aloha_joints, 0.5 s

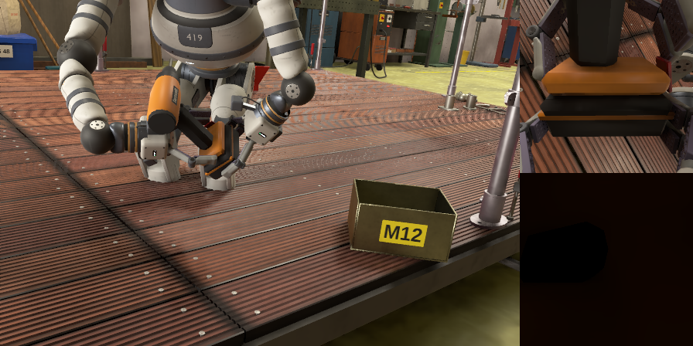R joints 84 5 107 45 146 74 99, 390 136 227, -42 91 1, 75 35 -56, 108. L joints 145 -3 -21 105 75 -63 34, 362 165 185, -20 -64 -74, -87 -24 43, 111. Torso joints 161. Camera 1411 398 502, -94 -14 -31, -17 98 9
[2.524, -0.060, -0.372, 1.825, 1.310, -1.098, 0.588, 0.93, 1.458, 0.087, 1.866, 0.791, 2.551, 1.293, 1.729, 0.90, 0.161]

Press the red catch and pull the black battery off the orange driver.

[2.515, -0.090, -0.405, 1.823, 1.281, -1.066, 0.630, 0.85, 1.469, 0.098, 1.859, 0.826, 2.543, 1.271, 1.750, 0.77, 0.161]
